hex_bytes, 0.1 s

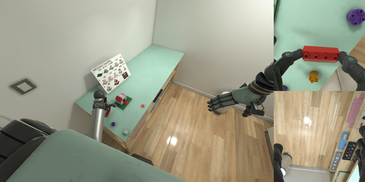R 447 400 225, 0 100 0, -94 0 34, 126, tips 0 -75 145, 23 74 147, 0 74 147, -23 74 147. L -254 722 385, 0 100 0, -19 0 -98, 57, tips 0 41 145, 23 -78 145, 0 -34 146, -23 -84 143. Base. Head 20 49. Camera 800, 0 75 66, 100 0 0

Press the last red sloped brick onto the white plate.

8008008008008008000008008008008008008008008008008008008008117B97B98037F38E6AAD800800800800800800800800800800800800800800800800800
